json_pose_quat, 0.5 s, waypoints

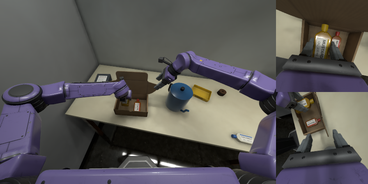R 561 -131 234, 14 48 -87, 96 -27 0, 70. L 529 78 116, 36 -4 -93, -10 -100 0, 53. Base. Camera 125 -1 702, 61 -1 -79, -1 -100 0
{"right": {"position": [0.561, -0.131, 0.234], "rotation": [0.154, -0.770, -0.584, -0.205], "gripper": 0.070}, "left": {"position": [0.529, 0.078, 0.116], "rotation": [0.010, 0.982, -0.048, 0.181], "gripper": 0.053}, "base": [0.000, 0.000, 0.000]}

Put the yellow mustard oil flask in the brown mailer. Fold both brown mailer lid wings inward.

{"right": {"position": [0.579, -0.146, 0.218], "rotation": [0.184, -0.712, -0.646, -0.204]}, "left": {"position": [0.529, 0.078, 0.117], "rotation": [0.011, 0.982, -0.048, 0.183], "gripper": 0.050}}
